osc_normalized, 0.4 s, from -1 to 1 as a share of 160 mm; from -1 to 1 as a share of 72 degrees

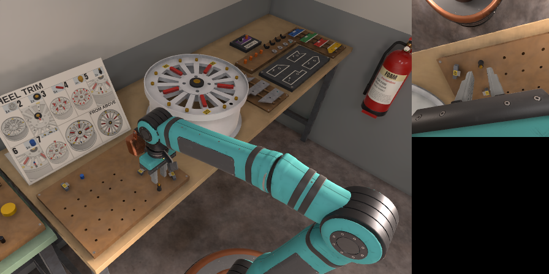R 442 57 71, 0 -1 -100, -10 99 -1, 28. Base. Camera -105 459 919, 48 -53 -70, -69 -72 8

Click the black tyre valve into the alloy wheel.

[-0.008, 0.008, -0.062, 0.000, 0.000, 0.000, 0.50, 0.000, 0.000, 0.000]
